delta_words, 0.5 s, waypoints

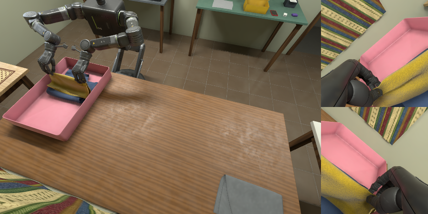R -723 742 789, -9 96 -28, -25 -29 -92, 0, tips 19 39 124, 22 55 126, 2 50 125, -13 47 122, -28 49 109. L -509 742 719, -9 96 -28, 34 29 89, 3, tips 18 -39 124, 22 -57 127, 5 -57 126, -13 -48 121, -28 -49 110. Base. Camera 870, 2 82 57, 100 -2 0

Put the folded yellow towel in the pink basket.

R right 12 down 40 away 38 tipnear 6 tipleft 2t503542474i497473486m503489494l500500500 L right 13 down 40 away 38 tipnear 6 tipleft 2 close 3t504458474i496532485m499514492r500501500l500499500 B500500500
